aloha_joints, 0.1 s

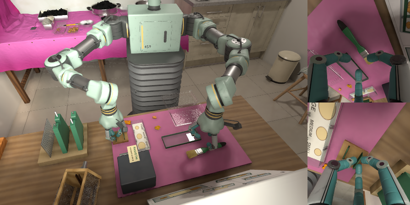R joints 80 41 -83 94 -134 111 -81, 529 -232 35, -1 0 -100, 13 -99 0, 12, tips 0 -14 146, 12 7 147, -12 7 147. L joints 94 17 -100 58 -115 104 14, 628 137 80, -2 2 -100, 100 9 -2, 42, tips 0 29 133, 24 -15 132, -25 -15 132. Torso joints 297. Base. Camera 1051 -126 688, -73 9 -67, 12 99 1
[1.642, 0.289, -1.744, 1.017, -2.005, 1.813, 0.240, 0.29, 0.000, 0.029, 0.133, 0.024, -0.015, 0.132, -0.025, -0.015, 0.132, 1.397, 0.712, -1.448, 1.639, -2.336, 1.942, -1.415, 0.08, 0.000, -0.014, 0.146, 0.012, 0.007, 0.147, -0.012, 0.007, 0.147, 0.297, 0.000, 0.000, 0.000]

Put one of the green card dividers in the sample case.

[1.642, 0.289, -1.744, 1.017, -2.005, 1.813, 0.240, 0.29, 0.000, 0.029, 0.132, 0.024, -0.014, 0.132, -0.025, -0.015, 0.132, 1.397, 0.711, -1.448, 1.639, -2.336, 1.942, -1.415, 0.02, 0.000, -0.009, 0.146, 0.008, 0.004, 0.147, -0.007, 0.004, 0.147, 0.297, 0.000, 0.000, 0.000]
